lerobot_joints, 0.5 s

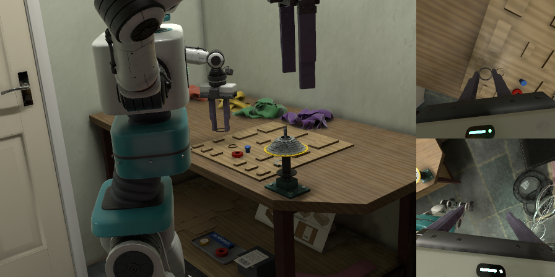R joints 0 123 27 92 -53 112 -162, 332 -426 460, 0 0 -100, 0 -100 0, 128. L joints 100 110 -114 113 81 -78 66, 256 538 70, 0 1 -100, 88 -47 0, 40. Torso joints 395. Base. Camera 136 -1299 650, 4 95 -32, 99 -6 -8
{"right_j1.pos": 0.4, "right_j2.pos": 123.3, "right_j3.pos": 27.5, "right_j4.pos": 92.5, "right_j5.pos": -52.7, "right_j6.pos": 111.6, "right_j7.pos": -161.9, "right_grip.pos": 100, "left_j1.pos": 100.1, "left_j2.pos": 110.0, "left_j3.pos": -114.3, "left_j4.pos": 112.5, "left_j5.pos": 80.7, "left_j6.pos": -77.9, "left_j7.pos": 66.0, "left_grip.pos": 31, "t1.pos": 395.0, "forward.pos": 0.0, "left.pos": 0.0, "turn_left.pos": 0.0}

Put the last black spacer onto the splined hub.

{"right_j1.pos": 0.4, "right_j2.pos": 123.2, "right_j3.pos": 27.4, "right_j4.pos": 92.6, "right_j5.pos": -52.7, "right_j6.pos": 111.5, "right_j7.pos": -161.9, "right_grip.pos": 100, "left_j1.pos": 103.2, "left_j2.pos": 98.7, "left_j3.pos": -111.9, "left_j4.pos": 125.9, "left_j5.pos": 83.3, "left_j6.pos": -84.4, "left_j7.pos": 89.5, "left_grip.pos": 24, "t1.pos": 395.7, "forward.pos": -0.1, "left.pos": 0.0, "turn_left.pos": 0.0}
